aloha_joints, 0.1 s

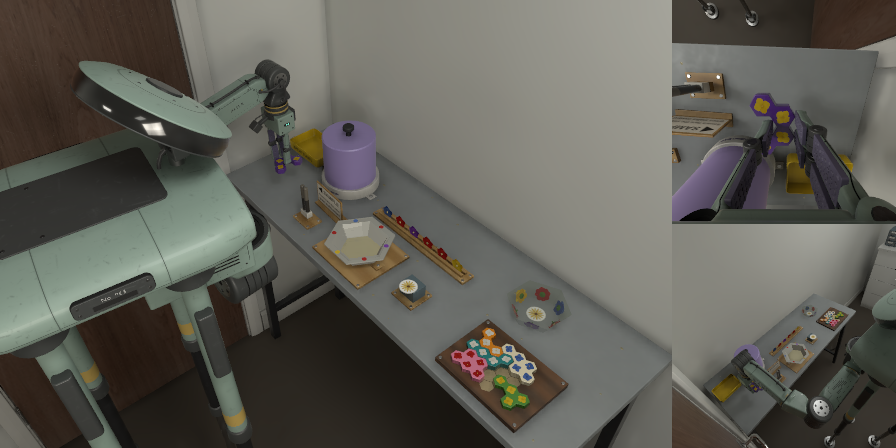R joints -102 100 79 91 -100 -100 1, 530 448 118, 1 1 -100, -15 99 0, 27. Torso joints 608. Base. Camera -10 -869 1131, 34 65 -67, 86 -50 -5
[-1.781, 1.739, 1.387, 1.581, -1.739, -1.744, 0.020, 0.23, 0.608, 0.000, 0.000, 0.000]

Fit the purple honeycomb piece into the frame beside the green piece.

[-1.780, 1.788, 1.333, 1.665, -1.816, -1.783, -0.049, 0.12, 0.608, 0.000, 0.000, 0.000]
